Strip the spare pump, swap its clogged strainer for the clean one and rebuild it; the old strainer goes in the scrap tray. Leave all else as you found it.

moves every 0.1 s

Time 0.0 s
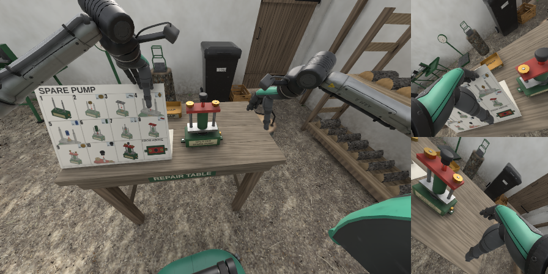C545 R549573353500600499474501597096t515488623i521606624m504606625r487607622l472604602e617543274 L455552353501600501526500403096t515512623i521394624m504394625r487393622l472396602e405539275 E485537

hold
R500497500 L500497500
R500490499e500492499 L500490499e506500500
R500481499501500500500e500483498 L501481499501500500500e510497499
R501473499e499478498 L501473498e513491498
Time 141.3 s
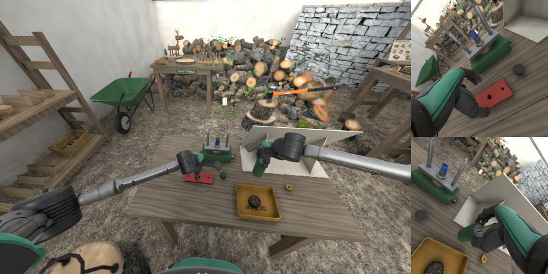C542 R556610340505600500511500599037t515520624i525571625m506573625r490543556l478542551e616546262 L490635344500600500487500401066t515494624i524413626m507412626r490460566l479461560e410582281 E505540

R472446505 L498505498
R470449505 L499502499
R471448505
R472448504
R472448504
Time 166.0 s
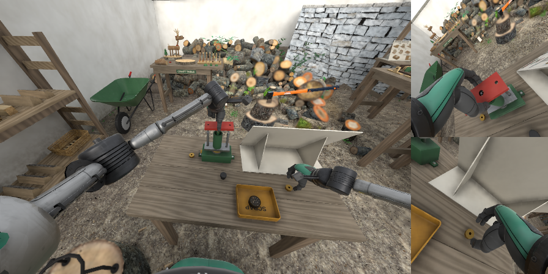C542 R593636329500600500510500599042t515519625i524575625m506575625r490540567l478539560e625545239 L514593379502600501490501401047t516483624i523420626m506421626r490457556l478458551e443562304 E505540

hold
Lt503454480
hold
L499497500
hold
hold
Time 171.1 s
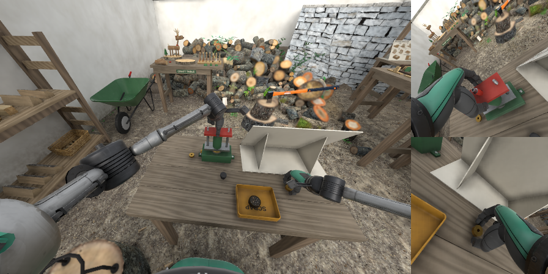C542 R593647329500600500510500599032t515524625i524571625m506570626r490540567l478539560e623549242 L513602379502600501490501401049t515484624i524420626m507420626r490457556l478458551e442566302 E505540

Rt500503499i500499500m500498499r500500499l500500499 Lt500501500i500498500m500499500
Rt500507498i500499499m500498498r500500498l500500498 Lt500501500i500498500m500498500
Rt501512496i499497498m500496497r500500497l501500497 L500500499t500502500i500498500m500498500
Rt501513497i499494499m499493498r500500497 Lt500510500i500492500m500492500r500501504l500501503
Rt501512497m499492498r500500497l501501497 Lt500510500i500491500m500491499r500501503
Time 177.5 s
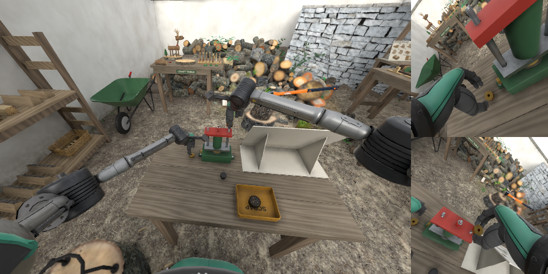C542 R525591376500600500510500599021t515530624i524565625m506567625r490543556l478542551e585543292 L478635379500600500490500401041t515481625i523425626m507424626r490460566l478461559e420578290 E505540

R501500502
hold
hold
hold
R500506501
R500512503
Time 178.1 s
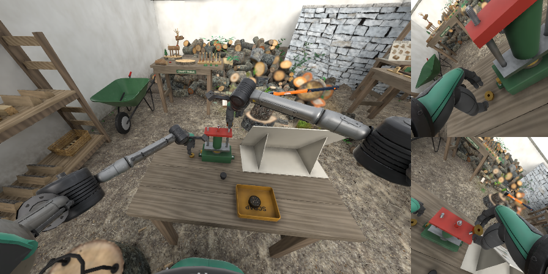C542 R525592377500600501510500599021t515530624i524565625m506567625r490543556l478542551e585543292 L478635379500600500490500401041t515481625i523425626m507424626r490460566l478461559e420578290 E505540

R500513502
R500509501
R500507500
R500507499
R501507500
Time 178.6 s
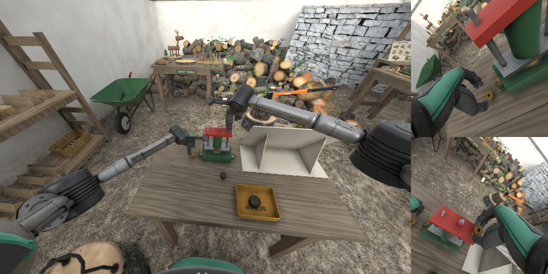C542 R525597378500600500510500599021t515529624i524565625m506566625r490543556l478542551e584545292 L478635379500600500490500401041t515481625i523425626m507424626r490460566l478461559e420578291 E505540

hold
hold
R500499500
hold
R500501500 L500507500500501500500
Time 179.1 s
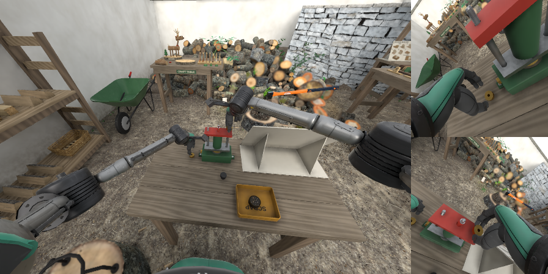C542 R525598378500600500510500599021t515529624i524565625m506566625r490543556l478542551e584546292 L478635379500600500490500401041t515481625i523425626m507424626r490460566l478461559e420578290 E505540

R500504500 L500521501e504503500
R500506501t501507498i499497499m500496499 L500530500e507505500
R501504503t500501500i500501500m500500501 L500527500
R501501505t500499500m500501500 L500517500t500494500i500506500m500506500
R501501506i500503500m500503500 Lt500488500i500512500m500512500
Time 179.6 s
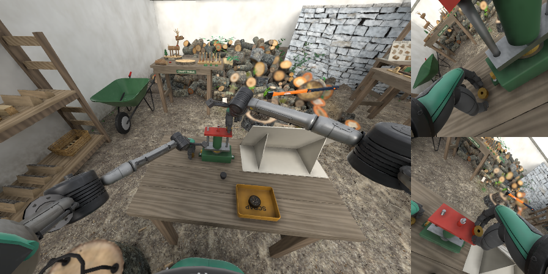C542 R525599378500600501510500599024t515526625i523564625m506566626r490543556l478542551e584546292 L478644380500600500489500401041t515481625i523425626m507424626r490460566l478461559e423580290 E505540

R502501507t500500499i500503500m500504499 Lt500488500i500512500m500513500
R502500507t500501499i500504500m500504500 Lt500496499i500502499m500502499
R502500506t500496499i500509500m500508500r500498504l501498502 Lt501494498i500502498m500500498r500500498l500500499
R502500506t500492499i500514500m500512500r500499503l500499503 Lt501488496i499504498m499502498r500500497l501500497
R502500507t500487499i500517501m500516500r500498507l501498506 Li499506498m499504498
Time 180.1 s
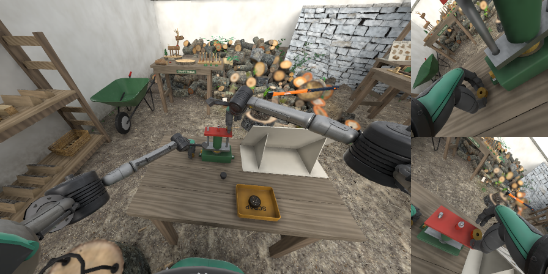C542 R526599380500600500510500599041t515516625i523572625m506573625r490542558l478541552e582546293 L478646379500600500489500401023t515472624i524433625m507433624r490460565l478461559e423580290 E505540

R502500506t500482498i500518500m500518500l500500504 Lt501489497i499508498m500505498r500500497
R501500505t500480498i500514500m500514500r500500504 Li499509498m500505498r500500497l501499498
R501499504500500499500t500490500r500500502l500500502 Lm500505499l501500498
Rt500499501r500500502 L500496500r500500497l500500498
R500499502t500505501 L500491500l500500498
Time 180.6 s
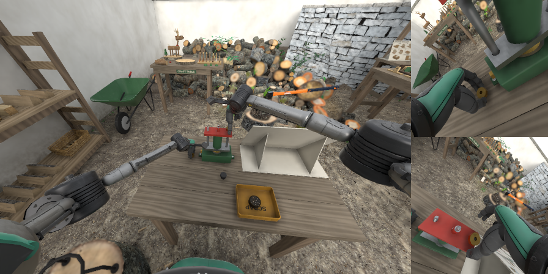C542 R526599383500600500510500599085t515494623i523594625m506594625r490541564l478540557e580546293 L478646379500600500489500401021t515471624i524434625m506435624r490460561l479460555e423580290 E505540

R500500501r500500502l501500501 L500487500
L500487500t501489497r500499497l500499498
Rr500499501 L500489500
Rl500499501 L500492500
L500495500r500499499l500499499
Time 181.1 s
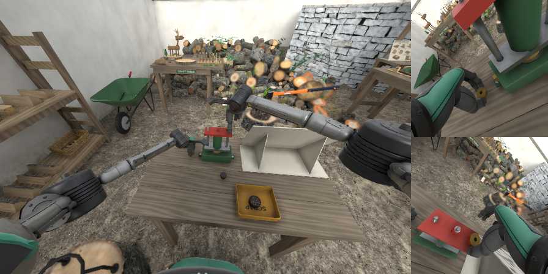C542 R526599383500600500510500599080t515499624i523594625m506594625r490540566l479540559e580546294 L478640379500600500489500401021t515471624i524434625m506435624r490459557l479459552e421579290 E505540

L500497500
hold
Lr499499499
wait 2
R500500503
R499500506
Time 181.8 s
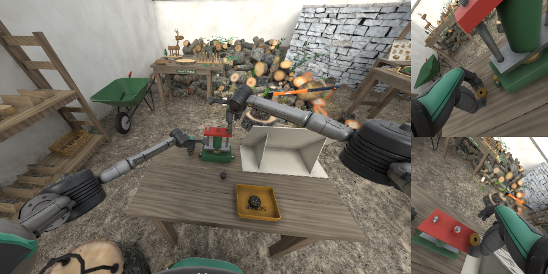C542 R527599384501600500510500599080t515499624i523594625m506594625r490540566l478539560e580546294 L478640379500600500489500401021t515471624i524434625m506435624r490458556l478458551e421578290 E505540

R491500512
R485500517
R491500523t500504501
R505500526500500500500t499506501
R520500518t497506501
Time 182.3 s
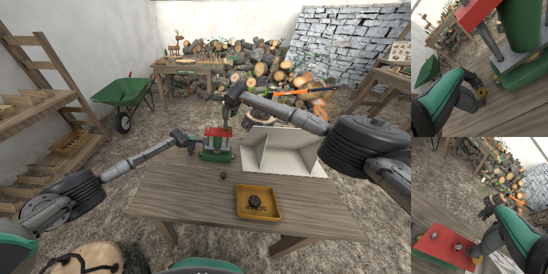C542 R524599392500600500510500599082t518497624i523594625m506594625r490540566l478539560e569545297 L478640379500600500489500401021t515471624i524434625m506435624r490458556l478458551e421578290 E505540

R528500504t496505501 L501499500
R526500487t494503500
R515501476t493500500
R495500475t497497499
R480500482t499494499
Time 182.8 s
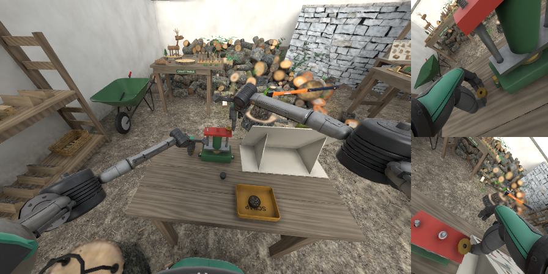C542 R531599388500600500510500599075t513504625i523594625m506594625r490540566l478539560e579545294 L478639379500600500489500401021t515471624i524434625m506435624r490458556l478458551e420578290 E505540

R473499498t502495499
R473500512t507495500
R486499522t511501501
R502498528t511508502
R520500520500501500500t504508501
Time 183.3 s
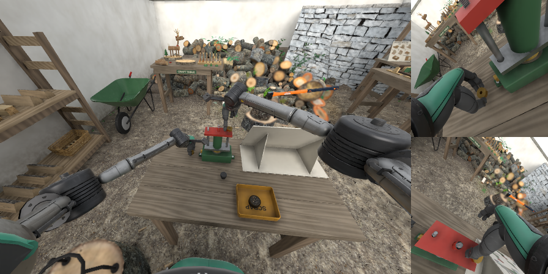C542 R523599391500600500510500600086t518493623i523594625m506594625r490540566l478539560e570545298 L478639380500600500489500401021t515471624i524434625m506435624r490458556l478458551e421579291 E505540

R528500506t499507501
R525500488t497504500
R515500476t493501500
R497501474t492495500
R480501480t495489499
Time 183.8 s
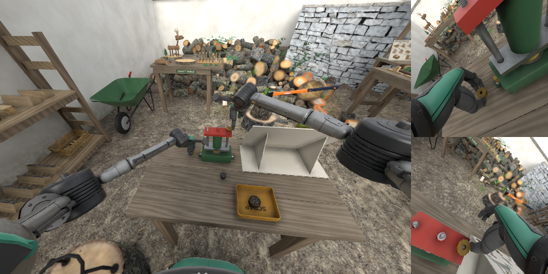C542 R531600388500600500511500599071t514508625i523594625m506594625r490540566l478539560e579545294 L478639379500600500489500401021t515471624i524434625m506435624r490458556l478458551e420578290 E505540

R471500496t499489499
R472500511t504492499
R485499523t508498501
R502498528t509505502 Lm500505497r500499500
R519500520t504507501
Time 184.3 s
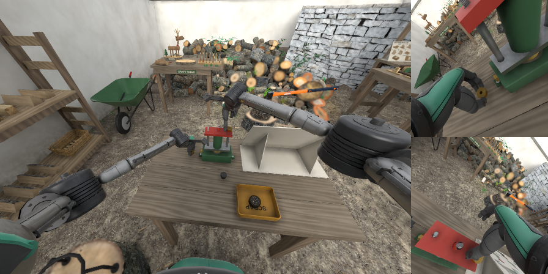C542 R523600391500600500510500600088t516491623i523594625m506594625r490540566l478539560e569545298 L478639380500600500489500401021t515471624i524434625m506435624r490458556l478458551e421579291 E505540

R529500506t500509501
R526500488t496507501
R517501477t490503500
R498502474t489495499
R481502479t492488499
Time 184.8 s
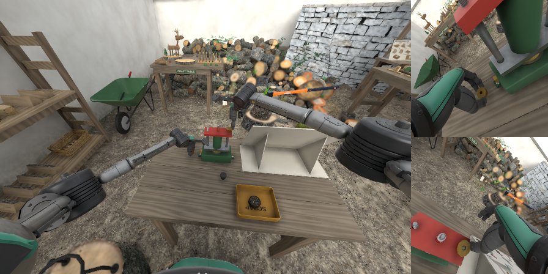C542 R532600389500600500511500599068t516511625i523594625m506594625r490540566l478539560e579545294 L478640379500600500489500401021t515471624i524434625m506436623r490457556l478458551e421578290 E505540

R471500495t498488499
R472500510t503490499
R485499523t508497500
R502499528t510504502
R520500520t504506501
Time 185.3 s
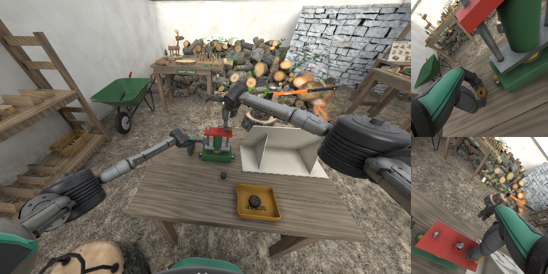C542 R523600392500600499510500599087t517492623i523594625m506594625r490540566l478539560e570545297 L478639380500600500489500401021t515471624i524434625m506436623r490457556l478458551e422578290 E505540

R529500505t500508501
R527500488t495508501
R518501477t489504501
R499503474t486495500
R482503479t490487499
